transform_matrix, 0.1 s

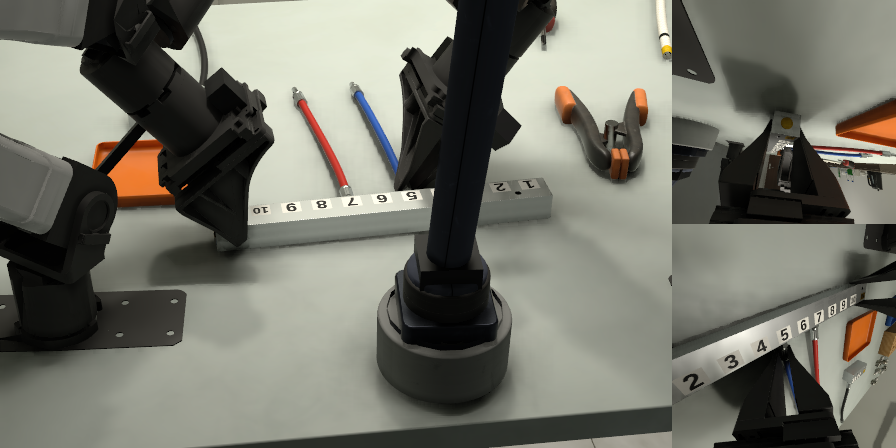R 215 5 20, -6 58 -81, -11 80 58, 11. L 164 165 17, 7 -62 -78, 99 12 0, 30. Camera -638 103 578, 82 -3 -58, -4 -100 -1
right matrix: -0.992 -0.107 -0.063 0.215 -0.124 0.805 0.580 0.005 -0.012 0.584 -0.812 0.020; gripper: 0.011
left matrix: -0.092 0.993 0.074 0.164 0.773 0.117 -0.623 0.165 -0.627 0.000 -0.779 0.017; gripper: 0.030

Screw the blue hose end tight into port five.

right matrix: -0.992 -0.122 -0.018 0.215 -0.123 0.967 0.222 0.007 -0.010 0.222 -0.975 0.021; gripper: 0.001
left gripper: 0.020
